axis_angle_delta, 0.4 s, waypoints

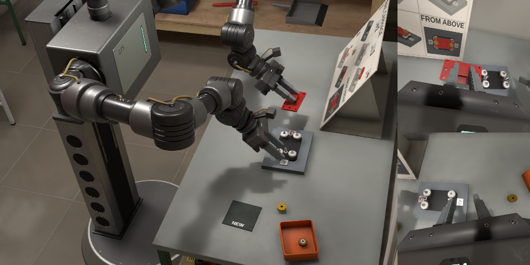R 616 -102 90, 62 15 -77, 30 -95 6, 44. L 608 115 120, 81 -8 -58, -10 -99 0, 23. Base. Camera 909 -1240 1268, -32 66 -68, 93 34 -10

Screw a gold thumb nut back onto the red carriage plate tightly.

right position: 2.3 -7.6 -0.3; rotation: -0.40 0.85 0.34 22.6
left position: 0.9 -9.8 -1.0; rotation: 0.05 0.34 0.94 5.9; gripper: 1.7
base: 0.0 0.0 0.0
